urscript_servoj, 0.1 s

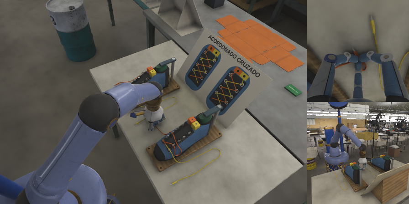R joints -6 43 20 92 -18 49 -13, 541 171 0, 0 0 -100, 71 71 0, 2, tips 0 -7 133, 10 6 133, -6 5 133. Torso joints 454. Base. Camera 279 -277 856, 31 53 -79, 86 -50 0
servoj([-0.1045, 0.7438, 0.3411, 1.5981, -0.3099, 0.8554, -0.2191])
rq_move(251)
set_thumb([0.000, -0.007, 0.133])
set_index([0.010, 0.006, 0.133])
set_middle([-0.006, 0.005, 0.133])
set_torso([0.454])
set_base([0.000, 0.000, 0.0000])

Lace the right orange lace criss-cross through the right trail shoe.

rq_move(238)
set_thumb([0.000, -0.013, 0.132])
set_index([0.011, 0.007, 0.132])
set_middle([-0.011, 0.007, 0.132])
set_base([0.000, 0.000, -0.0007])
